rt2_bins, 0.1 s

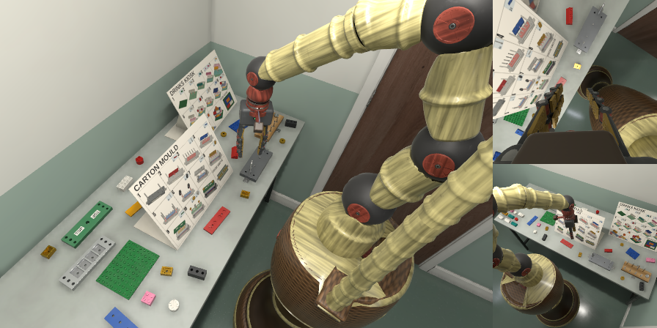R 405 -41 320, -1 -1 -100, -77 -64 1, 52. Base. Camera 99 542 993, 31 -58 -75, -81 -58 11

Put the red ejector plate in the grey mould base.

0 130 142 115 126 128 115 155 128 128 128
